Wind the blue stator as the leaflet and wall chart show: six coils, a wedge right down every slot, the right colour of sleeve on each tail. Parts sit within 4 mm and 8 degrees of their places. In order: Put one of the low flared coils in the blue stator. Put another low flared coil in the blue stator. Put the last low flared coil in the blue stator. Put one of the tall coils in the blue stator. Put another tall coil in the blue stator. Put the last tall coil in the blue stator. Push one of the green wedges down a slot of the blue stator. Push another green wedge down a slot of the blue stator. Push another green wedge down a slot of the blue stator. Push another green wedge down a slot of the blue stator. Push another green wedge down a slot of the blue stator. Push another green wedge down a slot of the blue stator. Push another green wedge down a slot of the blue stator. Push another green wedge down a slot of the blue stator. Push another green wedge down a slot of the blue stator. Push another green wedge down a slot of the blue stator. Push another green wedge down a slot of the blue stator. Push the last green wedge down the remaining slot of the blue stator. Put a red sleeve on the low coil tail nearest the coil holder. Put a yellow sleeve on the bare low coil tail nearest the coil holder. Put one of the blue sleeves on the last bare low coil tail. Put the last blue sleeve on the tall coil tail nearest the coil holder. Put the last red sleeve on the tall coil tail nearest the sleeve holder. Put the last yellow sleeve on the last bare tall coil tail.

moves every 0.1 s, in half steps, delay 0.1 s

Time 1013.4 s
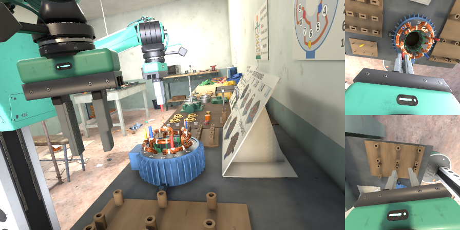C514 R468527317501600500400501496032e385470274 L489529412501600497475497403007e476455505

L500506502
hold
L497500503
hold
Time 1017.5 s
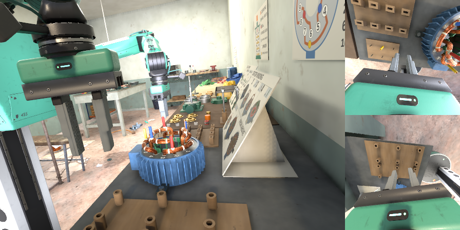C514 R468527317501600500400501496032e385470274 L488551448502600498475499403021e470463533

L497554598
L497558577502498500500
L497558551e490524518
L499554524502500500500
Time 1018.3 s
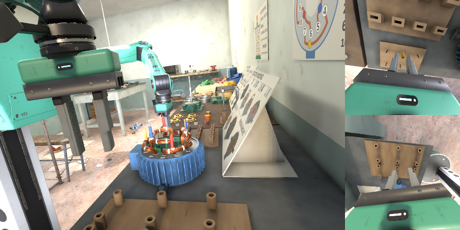C514 R468527317501600500400501496032e385470274 L488571468500600500475500403021e462474548

L498502502
hold
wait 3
L498498498
hold
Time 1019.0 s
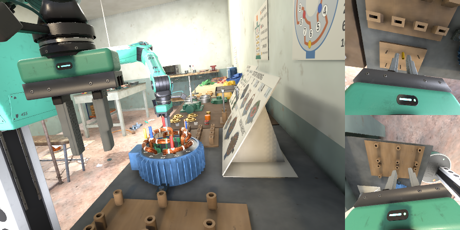C514 R468527317501600500400501496032e385470274 L488572468500600500475500403021e463475548

hold
L500500502
hold
L498498502500500500479
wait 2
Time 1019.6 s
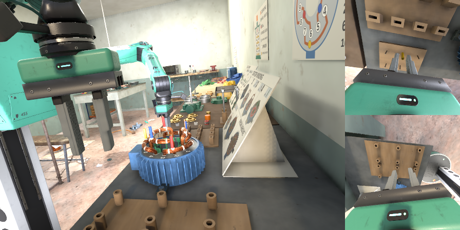C514 R468527317501600500400501496032e385470274 L488572468500600500475500403018e463475548

hold
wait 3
L500496502
L500488502
L500460502
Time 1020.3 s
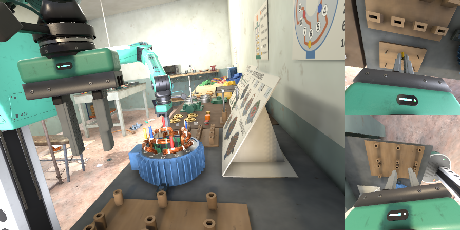C514 R468527317501600500400501496032e385470274 L488572468500600500475500403007e463475548

L500428500
L503406486e494454499
L506402464
L515418434
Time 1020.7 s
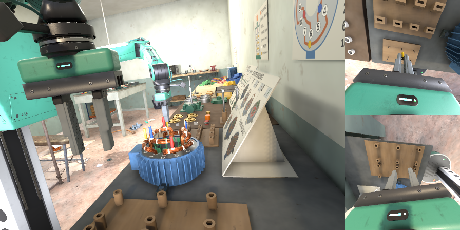C514 R468527318501600499400501496032e385470274 L489557466501600499475499403007e461470550

L520438410500500502500
L522452398e549474408
L523454396500500502500e546476404
L523452396e540478402
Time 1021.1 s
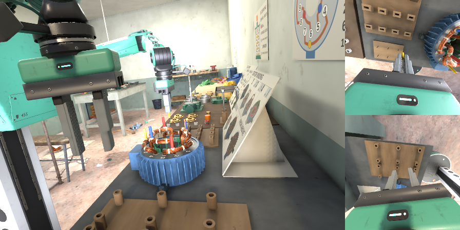C514 R468527317501600500400501496032e385470274 L493544447499600500475500403007e468462536

L522454398e534482403
L525454397e528482402
L523456396498500502500e524488401
L523454396e520492400
